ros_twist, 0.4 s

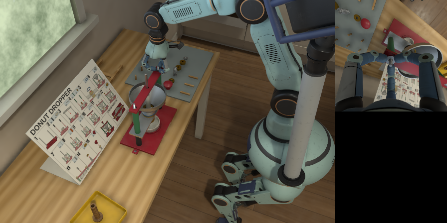R 479 -12 241, 0 1 -100, 1 100 1, 17, tips 0 -18 132, 14 8 132, -14 8 132. Base. Camera 86 862 1120, 24 -60 -77, -93 -37 0

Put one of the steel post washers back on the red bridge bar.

twist: {linear: {x: 0.000, y: 0.000, z: 0.009}, angular: {x: 0.00, y: 0.00, z: 0.00}}
gripper: {position: 0.029}
thumb: {thumb_x: 0.000, thumb_y: -0.018, thumb_z: 0.003}
index: {index_x: 0.020, index_y: 0.012, index_z: 0.003}
middle: {middle_x: -0.020, middle_y: 0.012, middle_z: 0.005}
cmd_vel: {linear: {x: 0.000, y: 0.000}, angular: {z: 0.000}}
